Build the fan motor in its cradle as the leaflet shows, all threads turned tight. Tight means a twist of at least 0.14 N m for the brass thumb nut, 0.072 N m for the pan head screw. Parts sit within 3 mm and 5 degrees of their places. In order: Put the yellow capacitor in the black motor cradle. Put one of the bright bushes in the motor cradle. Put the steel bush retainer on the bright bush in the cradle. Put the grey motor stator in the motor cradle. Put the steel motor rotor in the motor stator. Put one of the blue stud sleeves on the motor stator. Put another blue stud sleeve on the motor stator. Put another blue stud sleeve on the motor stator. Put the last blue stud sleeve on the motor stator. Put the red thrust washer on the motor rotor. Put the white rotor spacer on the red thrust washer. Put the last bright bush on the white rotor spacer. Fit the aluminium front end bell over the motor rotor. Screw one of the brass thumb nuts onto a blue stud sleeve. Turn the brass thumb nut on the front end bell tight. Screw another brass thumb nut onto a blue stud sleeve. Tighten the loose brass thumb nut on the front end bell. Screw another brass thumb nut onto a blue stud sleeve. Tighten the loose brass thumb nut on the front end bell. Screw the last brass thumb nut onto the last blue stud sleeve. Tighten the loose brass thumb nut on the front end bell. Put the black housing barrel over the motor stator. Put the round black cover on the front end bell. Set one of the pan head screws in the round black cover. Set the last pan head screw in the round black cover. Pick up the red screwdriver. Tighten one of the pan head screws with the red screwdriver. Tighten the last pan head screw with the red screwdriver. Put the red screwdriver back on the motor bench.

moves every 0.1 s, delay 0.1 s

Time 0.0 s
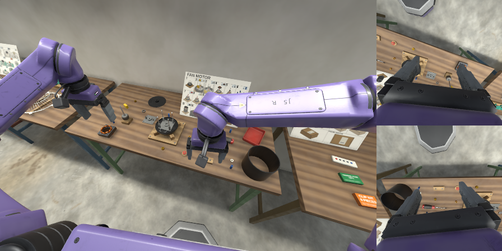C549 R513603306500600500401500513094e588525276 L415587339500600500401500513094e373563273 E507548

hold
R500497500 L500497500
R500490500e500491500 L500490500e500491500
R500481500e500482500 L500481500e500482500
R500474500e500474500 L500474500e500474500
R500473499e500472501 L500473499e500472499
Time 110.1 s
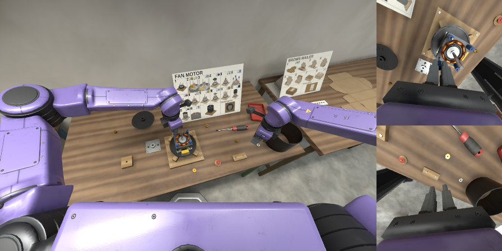C558 R576635318500600500560500580018e626547260 L482635329499600500550501413011e405559303 E500557

L500501502
L499501502
L498501501
L498501500
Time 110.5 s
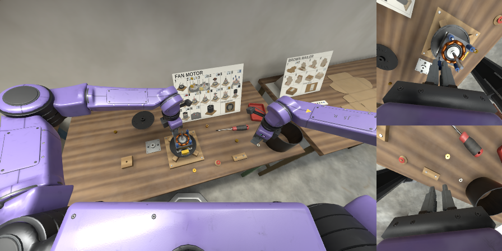C558 R576635318500600500560500580018e626547260 L482634329499600500549500413011e405559303 E500557

L499501499
L500501498
L501501498
L502500499
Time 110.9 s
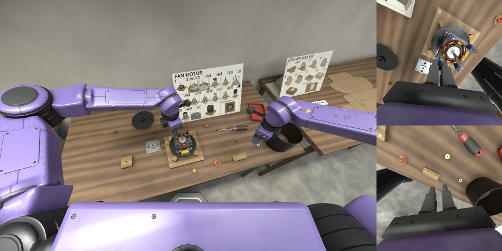C558 R576635318500600500560500580018e626547260 L482635329500600500550500413011e405559303 E500557

L503500500
L502500501
L502500502
L501501501
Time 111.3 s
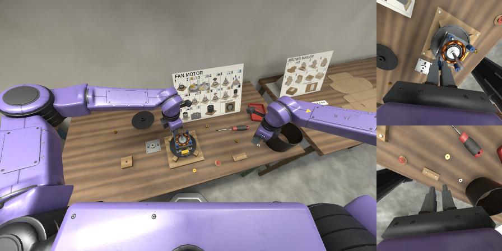C558 R576635318500600500560500580018e626547259 L482635329499600500550500413011e406559303 E500557

L500502500
hold
L500503500
hold
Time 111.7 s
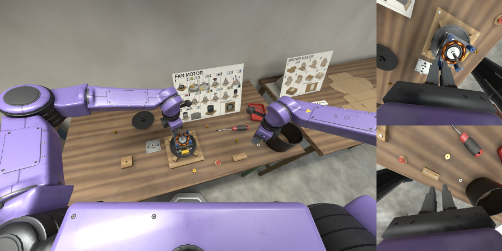C558 R576635318500600500560500580018e626547260 L482635329499600500549500413011e405559303 E500557

hold
hold
hold
R491506496500500500522 L500507500
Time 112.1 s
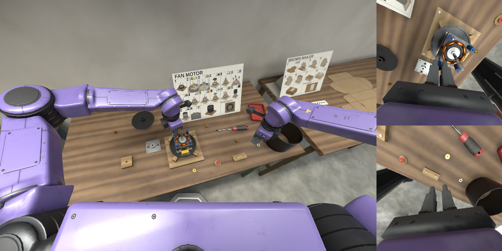C558 R576635318500600500560500580018e626547260 L482636329499600500549500413011e405560303 E500557

R480513492 L500513500
R466522486 L500518500
R456529481 L500519500
R449533478 L500515501
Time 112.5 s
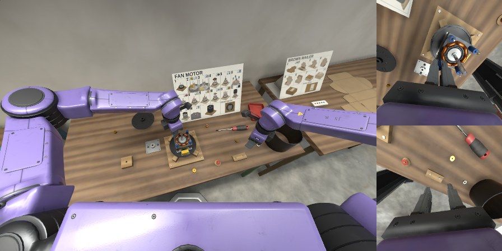C558 R570639316500600500561500580040e624546263 L482639329499600500549500413011e406561303 E500557

R446535477 L500510500
R444535476
R445535476 L500502500500500500510
R449535478 L500501500500500500507
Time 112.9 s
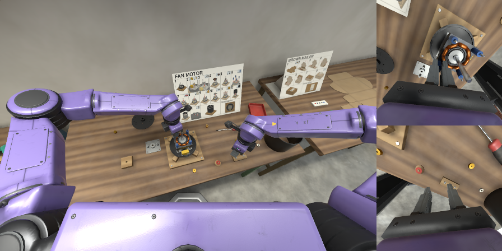C558 R554650309501600500561499580040e617546278 L482642329500600500550500413011e406563304 E500557

R455536480
R467535486
R479533491 L500498500
R489524495 L501486500
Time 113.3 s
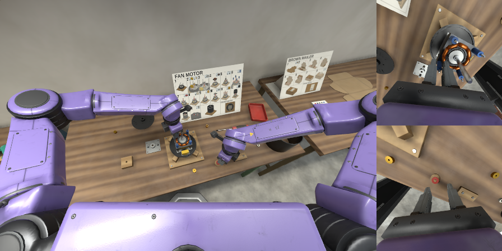C558 R541660303501600500561500580040e606551292 L482643329500600500550500413018e406563304 E500557

L500472500
L498459500e492483494
L493455499
L482464499
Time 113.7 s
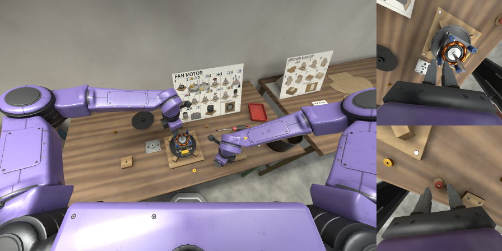C558 R539665302500600500561500580040e602555295 L482635329500600500550500413018e405560303 E500557

R500500500 L468477498
L452493498
L439503497
L431508497
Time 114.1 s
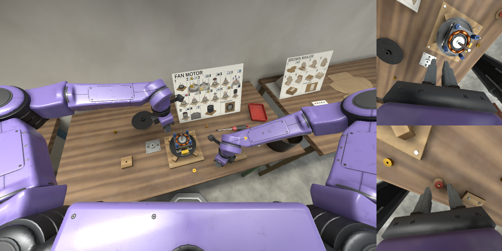C558 R539665302500600500561500580040e602555295 L472628329500600500550500413018e398556298 E500557

L427511497
L427512497
L427512497
L427512497
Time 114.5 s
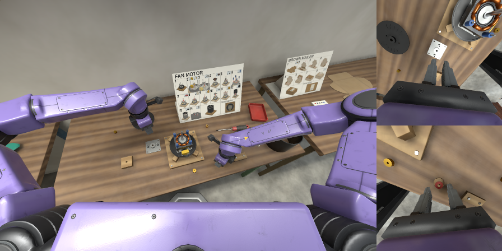C558 R539665303500600500561500580040e602555295 L450631328500600500550500413018e383557285 E500557

L427512497
L436511497
L447509497
L466506498
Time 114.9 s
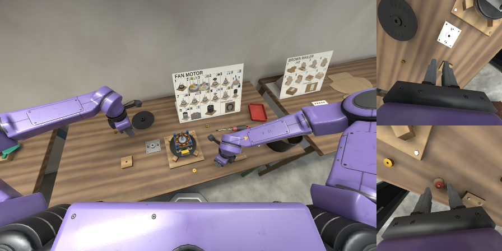C558 R539665303500600500561500580040e602555295 L429634327500600500550500413018e372561270 E500557

L482503499
L493501500
hold
hold
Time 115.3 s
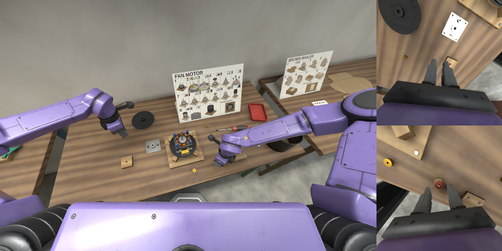C558 R539665303500600500561500580040e602555295 L423635327500600500549500413018e370562265 E500557

hold
R498509501
R497518502
R498520502
R499516501
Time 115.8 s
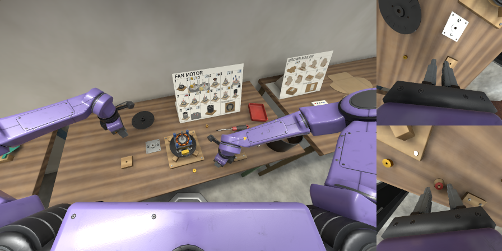C558 R539667303500600500561500580040e601557296 L423635327500600500550500413018e370562265 E500557

R499509500
hold
R500502500
hold
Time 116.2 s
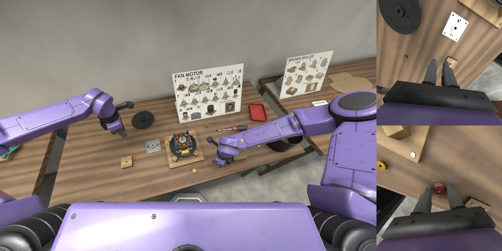C558 R539671303500600500561500580040e600559298 L423635327500600500550500413018e370562265 E500557

hold
hold
hold
R500500499500500500460
hold
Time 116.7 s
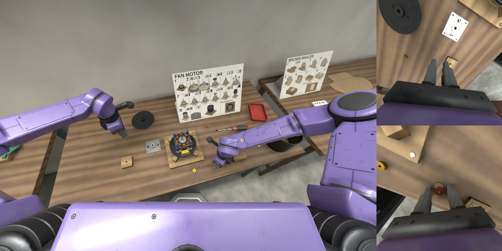C558 R539671303500600500561500580040e600560298 L423635327500600500550500413018e370562265 E500557

hold
R500500500
R500492500
R499478501
R493462504
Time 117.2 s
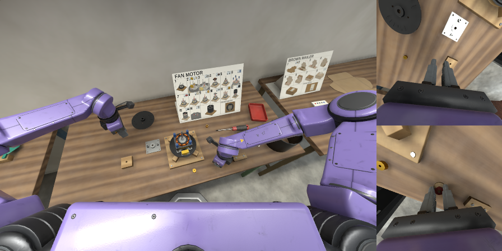C558 R539671303500600500561500580021e600559298 L423635327500600500550500413018e370562265 E500557

R483450508500499500500
R470444513
R459444517
R451446520500499500500
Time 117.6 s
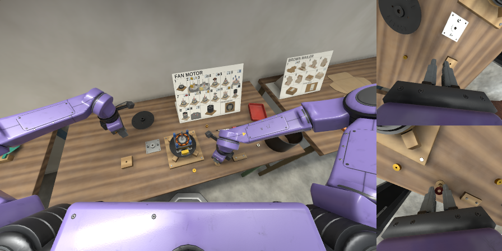C558 R535658305500600500560500580021e600552296 L423635327499600500550500413018e369562265 E500557

R447448522
R446449522500499500500
R446448523
R446448522500498501500
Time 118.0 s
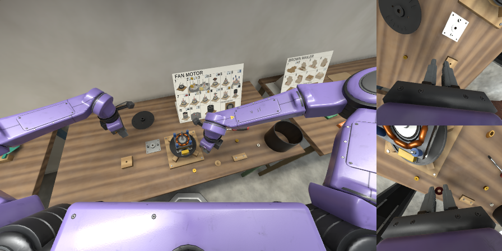C558 R520642312501600500559499580021e591545299 L423635327499600500550500413018e370562265 E500557

R446448522
R448451522
R451456520
R459470517
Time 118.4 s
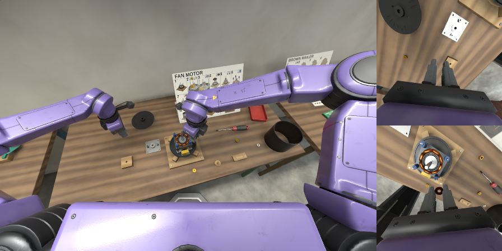C558 R504626319500600500558499581021e579539301 L423635327499600500550500413018e370562265 E500557

R470491512500499500500
R481505508
hold
hold
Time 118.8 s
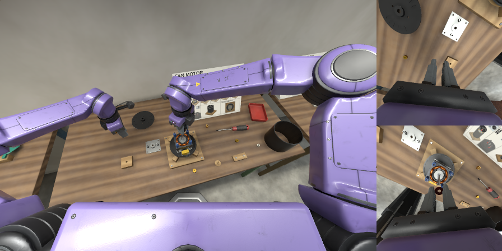C558 R493620323501600500558500582021e570538303 L423635327500600500550500413018e370562265 E500557

hold
R500501500
hold
hold
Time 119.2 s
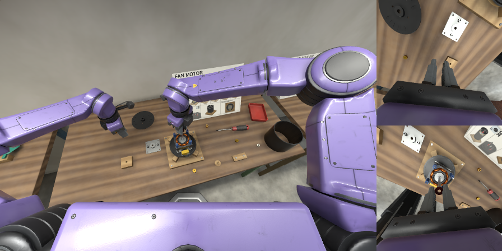C558 R492622324500600500557500582021e568539304 L423635327500600500550500413018e370562265 E500557

hold
R500503501
R499505501499501501500
R499507501
R499507501
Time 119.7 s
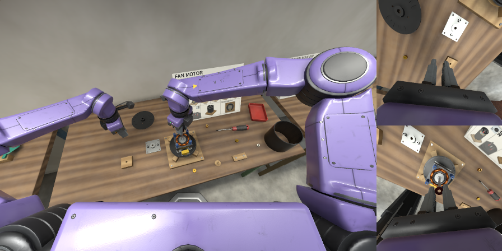C558 R492623324500600500558500582021e568540304 L423635327500600500550500413018e370562265 E500557

R500507501
R500507500
R500507500
R500506499
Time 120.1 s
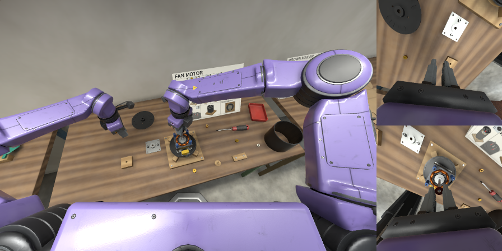C558 R491625324500600499558501581021e568541304 L423635327500600500550500413018e370562265 E500557

R500504500
hold
R500501500
hold
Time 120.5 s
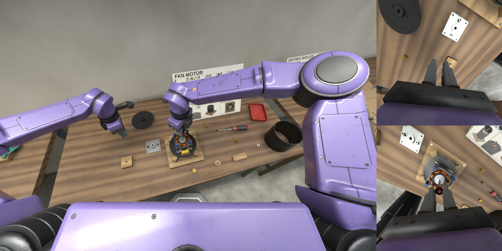C558 R491626324500600499558501581021e568542305 L423635327500600500550500413018e370562265 E500557

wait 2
R500510500
R500520500
R500531500
R500536500
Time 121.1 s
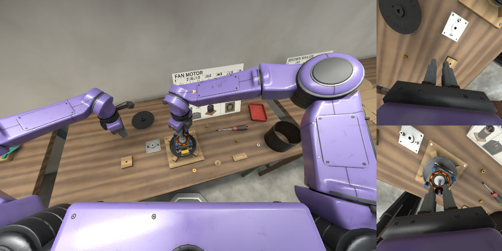C558 R491629324500600499558501581021e567543305 L423635327500600500550500413018e370562265 E500557

R500536500
R501532500
R501523500
R500514500
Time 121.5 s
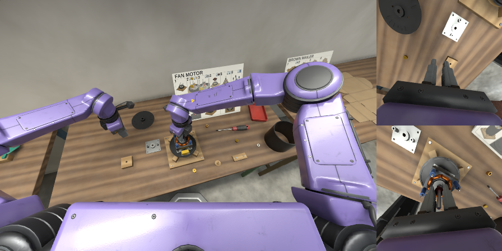C558 R491640324500600499558501581021e566549307 L423635327500600500550500413018e370562265 E500557

R500507499
R500503499500500500510
R500501500500500500507
R500500500
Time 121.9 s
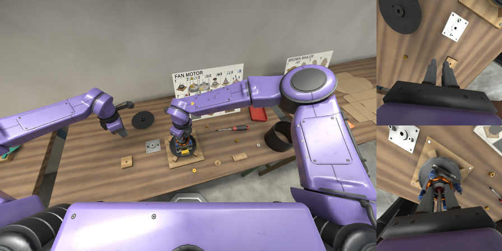C558 R491643324500600499558501581031e565551308 L423635327500600500550500413018e370562265 E500557

hold
R500497500
R500485500
R500469500
R500452500
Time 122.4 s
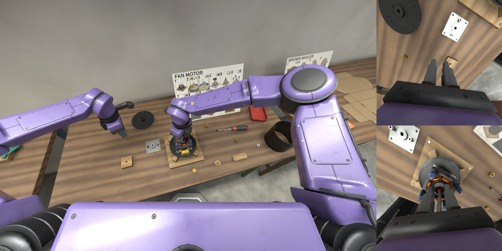C558 R491642324500600499558501581028e565550308 L423635327500600500550500413018e370562265 E500557

R502442500500501500500
R510445500500506500500
R521457500500514500505
R535480501500523500500e532484487
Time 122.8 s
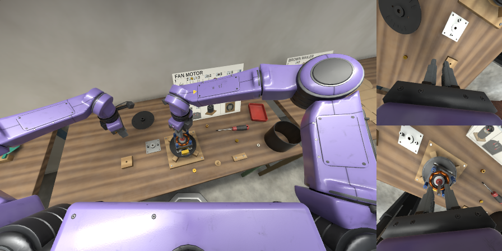C558 R492626324499600500559500581028e568542305 L423635327500600500550500413018e370562265 E500557

R547500503500532499500
R555515504500537499500
R560522503500541500500
R562524503500542500500
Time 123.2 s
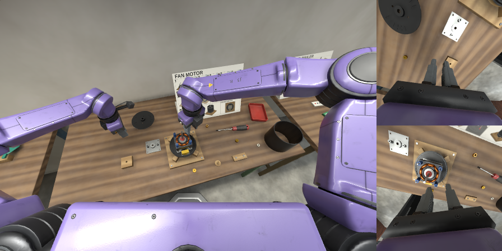C558 R504623325500600500579500561033e579539301 L423635327500600500550500413018e370562265 E500557

R563525502500543500500
R563525502500544499500
R563526502500544499500
R563526503500544499500
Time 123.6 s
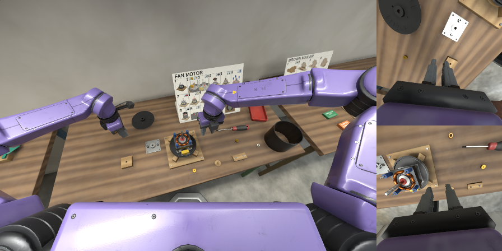C558 R523630326499600500598501520033e594542296 L423635327500600500550500413018e370562265 E500557

R563526503500543500500
R564526503500543500500
R564526502500543500500
R564526502500544499500
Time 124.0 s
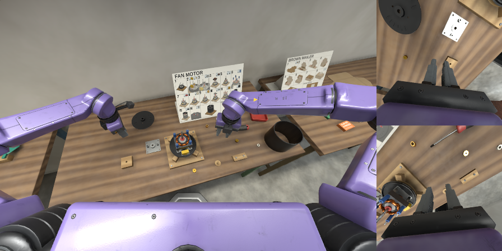C558 R542638327499600501597501474033e607546288 L423635327500600500550500413018e370562265 E500557

R563526502500544499500
R563525503500544499500
R563525503500543499500
R564526503500543499500
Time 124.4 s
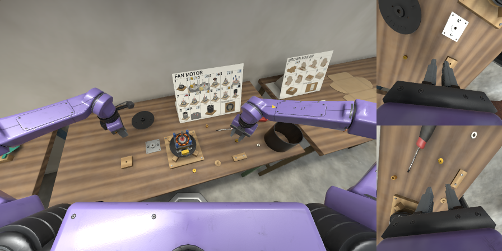C558 R561646328499600501575501433033e618552279 L423635327500600500550500413018e370562265 E500557

R564526502500543500500
R564526502500543500500
R563526502500543500500
R560528502500541499500
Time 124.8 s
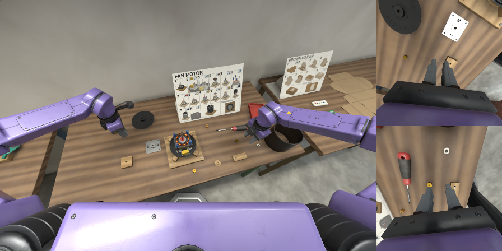C558 R581654329499600501537501407033e625559269 L423635327500600500550500413018e369562265 E500557

R555530502500538499500
R541533502500528499500
R527535501500519499500
R514527500
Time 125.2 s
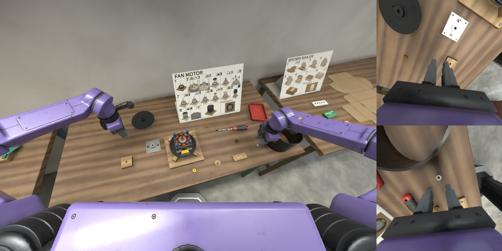C558 R598663330500600501497501400033e627563265 L423635327500600500550500413018e369562265 E500557

hold
hold
hold
hold
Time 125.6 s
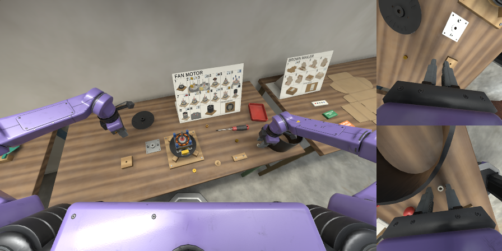C558 R601669330500600500489500401033e627565267 L423635327500600500550500413018e370562264 E500557

hold
hold
R498504499
R496507498499500501500
R496511498
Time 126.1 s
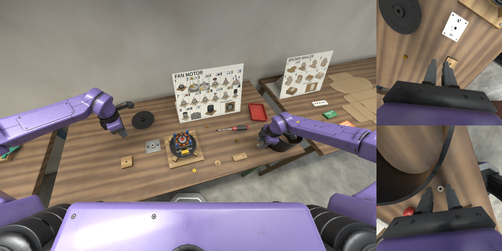C558 R601670330500600501489501401033e627565267 L423635327500600500550500413018e370562265 E500557

R497512499
R499511500
R500510500
hold
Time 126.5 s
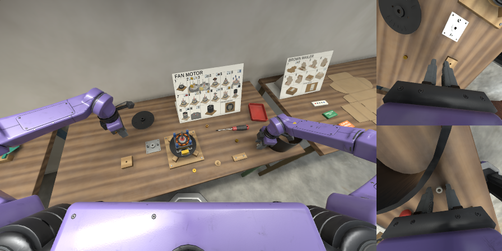C558 R600673329500600500489499401033e626566269 L423635327500600500550500413018e370562265 E500557

hold
hold
hold
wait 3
R500500499500500500467
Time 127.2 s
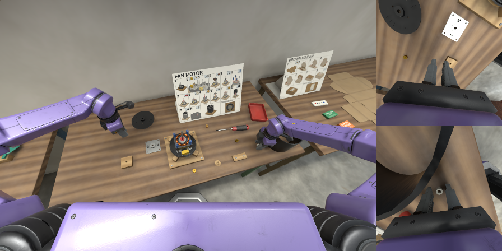C558 R600675329500600500489500401033e625567270 L423635327500600500550500413018e370562265 E500557

hold
hold
R500500500
R498493500
R496480500
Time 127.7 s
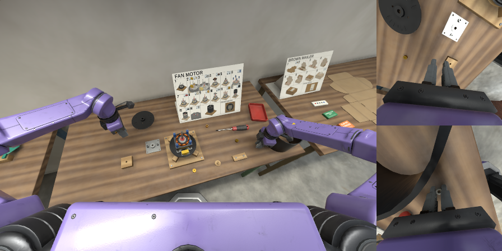C558 R600675329500600500489500401014e625567270 L423635327500600500550500413018e370562265 E500557

R486468500
R472462499
R455462498500499500500
R442464497500498500500
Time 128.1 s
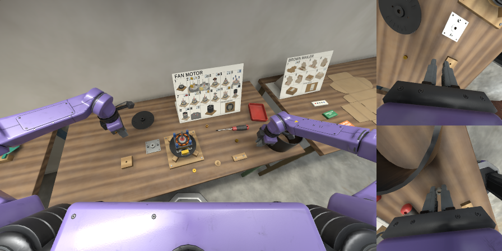C558 R597667329499600500489500401014e626564267 L423635327500600500550500413018e369562265 E500557

R433465497
R430466496500498500500
R428466496500498500500
R428467496500498500500
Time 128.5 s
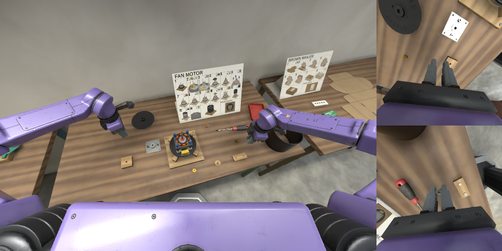C558 R578656328500600500491500400014e624560272 L423635327499600500550500413018e370562265 E500557

R427466496500498500500
R427466496500498500500
R427466496500498501500
R427467496500497501500
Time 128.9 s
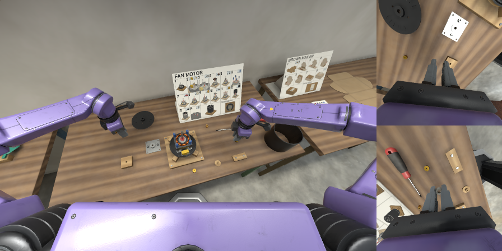C558 R556646327501600500493500400014e616554282 L423635327499600500550500413018e370562265 E500557

R427467496
R428467495
R427466495500498501500
R427466496500498501500
